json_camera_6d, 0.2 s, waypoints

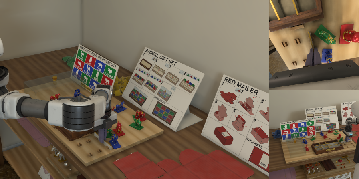R -136 213 1524, -5 89 45, 78 -24 58, 2. Base. Camera 913, 5 -89 -44
{"arm": {"position": [-0.136, 0.213, 1.524], "rotation": [-0.623, -0.376, 0.686, 0.781, -0.243, 0.576], "gripper": 0.002}, "base": [0.000, 0.000, 0.000]}

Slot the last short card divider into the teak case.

{"arm": {"position": [-0.136, 0.213, 1.524], "rotation": [-0.622, -0.376, 0.687, 0.781, -0.243, 0.575], "gripper": 0.000}, "base": [0.000, 0.000, 0.000]}
